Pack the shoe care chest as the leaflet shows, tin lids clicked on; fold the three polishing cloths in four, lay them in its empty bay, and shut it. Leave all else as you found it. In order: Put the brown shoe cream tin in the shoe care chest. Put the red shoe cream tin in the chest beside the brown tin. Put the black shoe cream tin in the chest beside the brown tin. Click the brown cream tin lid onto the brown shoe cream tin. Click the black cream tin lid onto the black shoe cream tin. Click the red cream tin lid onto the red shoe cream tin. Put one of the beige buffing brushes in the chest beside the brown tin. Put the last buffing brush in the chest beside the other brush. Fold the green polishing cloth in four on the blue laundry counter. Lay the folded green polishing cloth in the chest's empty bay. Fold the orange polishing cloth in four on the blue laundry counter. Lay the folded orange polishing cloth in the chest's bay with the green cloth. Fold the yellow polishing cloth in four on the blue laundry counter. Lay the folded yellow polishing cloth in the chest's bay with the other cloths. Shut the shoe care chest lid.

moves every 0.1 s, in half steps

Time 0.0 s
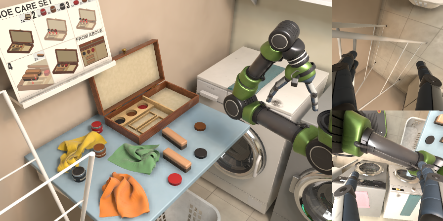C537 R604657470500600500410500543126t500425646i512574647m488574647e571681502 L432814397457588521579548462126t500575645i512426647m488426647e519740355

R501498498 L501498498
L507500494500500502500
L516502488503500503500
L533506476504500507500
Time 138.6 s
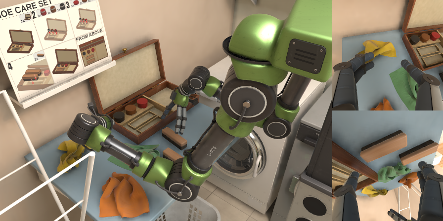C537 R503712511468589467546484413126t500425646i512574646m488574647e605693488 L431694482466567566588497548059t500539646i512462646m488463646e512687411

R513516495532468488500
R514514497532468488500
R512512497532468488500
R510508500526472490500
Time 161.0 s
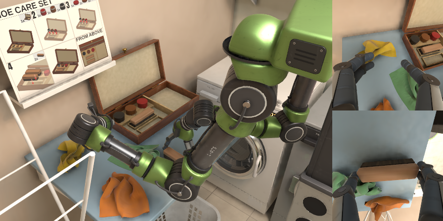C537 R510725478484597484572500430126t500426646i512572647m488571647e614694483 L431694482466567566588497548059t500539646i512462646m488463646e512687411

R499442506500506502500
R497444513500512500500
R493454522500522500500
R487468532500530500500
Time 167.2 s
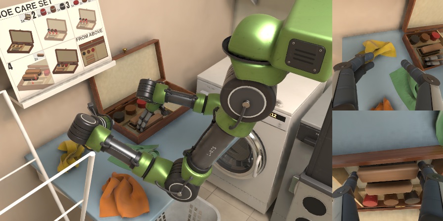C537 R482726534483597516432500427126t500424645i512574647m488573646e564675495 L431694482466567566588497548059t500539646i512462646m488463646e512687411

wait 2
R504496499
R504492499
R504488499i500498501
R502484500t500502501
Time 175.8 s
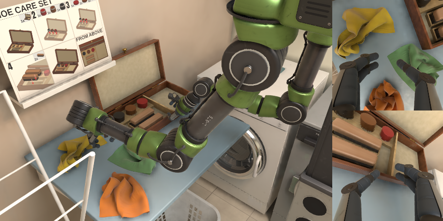C537 R504718545456562565540448576033t500474646i512525646m488525646e614674485 L438709481487593535593500536039t500529646i512472647m488472647e507663419

R499506461465528519500
R499508459465526519500
R499508459465526517500
R498508457463526517500
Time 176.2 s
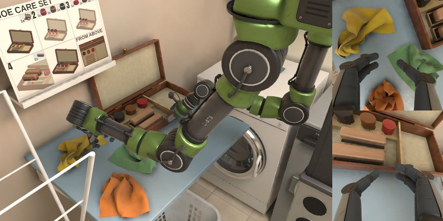C537 R504719537460571558558471576033t500474646i512525646m488525646e616674485 L438709481487593535593500536039t500529646i512472647m488472647e507663419

R498506457462526515500
R498506455462524515500
R498504455462524515500
R497504453462524513500
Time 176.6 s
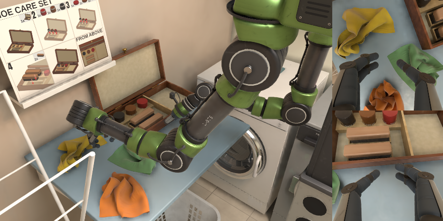C537 R503721530461579547571493570033t500474646i512525646m488525646e617674484 L438709481487593535593500536039t500529646i512472647m488472647e507663419

R497502451460524514500
R496502450460522512500
R496500450460522512500
R496498450460522512500
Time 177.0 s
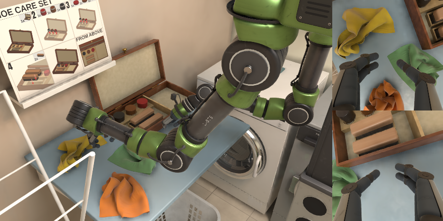C537 R502721521461586533579513559033t500474646i512525646m488525646e619674483 L438709481487593535593500536039t500529646i512472647m488472647e507663419

R496496450460522512500
R496496450457520510500
R496494450457520510500
R496492448457520508500
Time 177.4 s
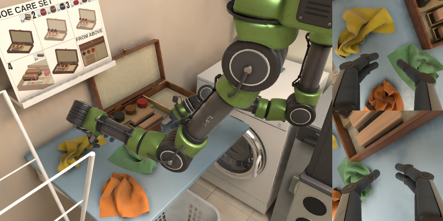C537 R501721512459590516585531544033t500474646i512525646m488525646e620674483 L438709481487593535593500536039t500529646i512472647m488472647e507663419

R496490448459520508500
R494488448457518508500
R494488450459516508500
R496488458463514507500
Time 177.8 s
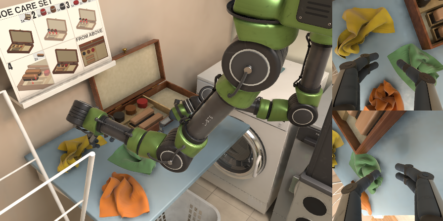C537 R500719503456590498587543525033t500474646i512525646m488525646e622674482 L438709481487593535593500536039t500529646i512472647m488472647e507663419

R498488466472512505500
R499492480482508504500
hold
R501498498
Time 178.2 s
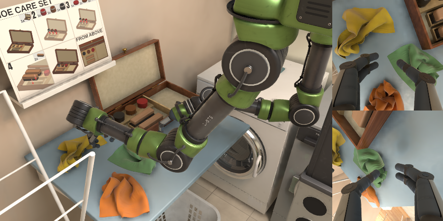C537 R499718500454588491587547517033t500474646i512525646m488525646e623674482 L438709481487593535593500536039t500529646i512472647m488472647e507663419

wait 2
R500500500t500502500i500499500m500499500
R498502499500498502500t500507498i500496499m500496499
R493506497499498504500t500502499i500499500m500499500
R491506498t500507498i500494499m500494499
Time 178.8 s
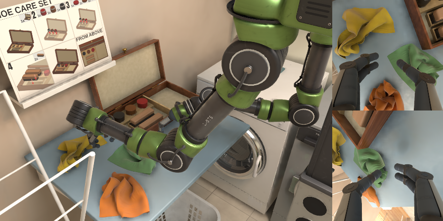C537 R498718499453588491586548518027t500478644i512523646m488523646e622674482 L438709481487593535593500536039t500529646i512472647m488472647e507663419

R491508498499500506500t500498501i500500501m500500501
R491508498499500506500
R491508498499498506500
R491508498499498504500i500501500
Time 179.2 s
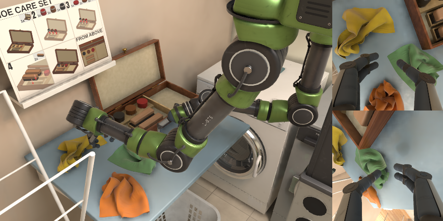C537 R497720499451586490585550517028t500477645i512522647m488522647e622674482 L438709481487593535593500536039t500529646i512472647m488472647e507663419

R491506498499498504500
R491508498497498507500
R491508498
R491508498499498506500
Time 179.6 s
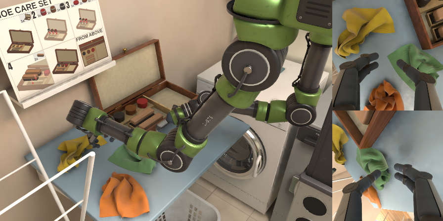C537 R495721499448585489583553518028t500477645i512522647m488522647e620674483 L438709481487593535593500536039t500529646i512472647m488472647e507663419

R491508498499500506500
R491508496
R491508496499498504500
R489508496499498504500
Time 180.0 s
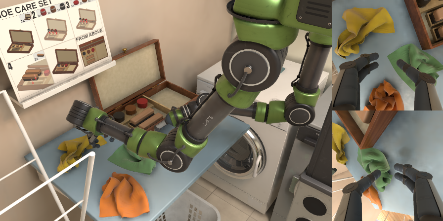C537 R493723498446583488581555518028t500477645i512522647m488522647e619674483 L438709481487593535593500536039t500529646i512472647m488472647e507663419

R491508498499498504500
R491508498
R493508497
R491508498
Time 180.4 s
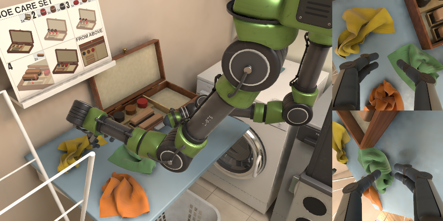C537 R491725498445582487580557518028t500477645i512522647m488522647e618674484 L438709481487593535593500536039t500529646i512472647m488472647e507663419

R491508498
R491510496
R491508496
R493508496
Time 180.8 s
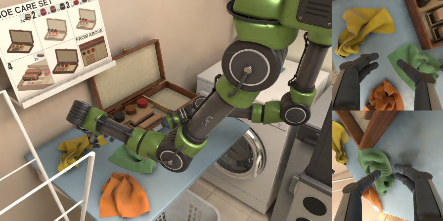C537 R489726498445582487580557518028t500477645i512522647m488522647e616674484 L438709481487593535593500536039t500529646i512472647m488472647e507663419

R493510497
R493510497
R493510497
R491508498
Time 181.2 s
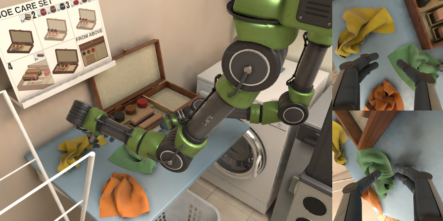C537 R487728497445582487580557518028t500477645i512522647m488522647e614674485 L438709481487593535593500536039t500529646i512472647m488472647e507663419

R491508498
R491506498
R495508497
hold
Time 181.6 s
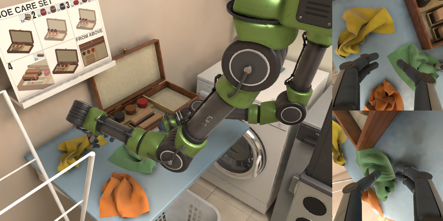C537 R486730497445582487580557518028t500477645i512522647m488522647e612673485 L438709481487593535593500536039t500529646i512472647m488472647e507663419

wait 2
Rt500501500i500499500m500499500
Rt500505500i500495500m500495500
hold
Rt500505500i500495500m500495500
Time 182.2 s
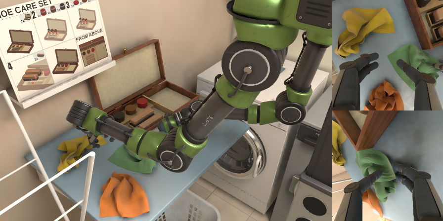C537 R486730497445582487580557519022t500480645i512519647m488519647e612673485 L438709481487593535593500536039t500529646i512472647m488472647e507663419

Rt500505500i500495500m500494500
Rt500505500i500495500m500494500
Rt500505500i500495500m500494500
Rt500505500i500495500m500494500
